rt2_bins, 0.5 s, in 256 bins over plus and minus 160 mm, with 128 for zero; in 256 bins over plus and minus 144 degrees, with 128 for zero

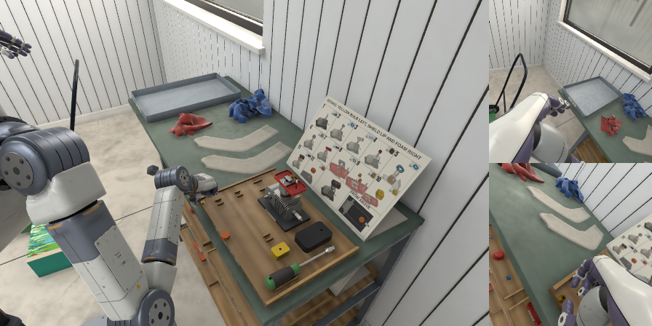R 405 -337 36, 8 -3 -100, 95 -30 8, 9, tips 18 30 106, 18 65 107, 6 43 74, -10 40 66, -22 39 59. L 518 272 437, 25 -72 -64, -91 -41 11, 96, tips 15 12 123, 21 -106 124, 4 -106 125, -13 -107 122, -28 -104 102. Camera -219 -630 739, 75 18 -63, 23 -97 0

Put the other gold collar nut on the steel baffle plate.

0 128 128 122 128 128 130 230 128 128 128 128 128 128 128 128 128 128 128 128 128 128 128 128 128 128 128 128 128 0 128 128 128 128 128 128 128 128 128 128 128 128 128 128 128
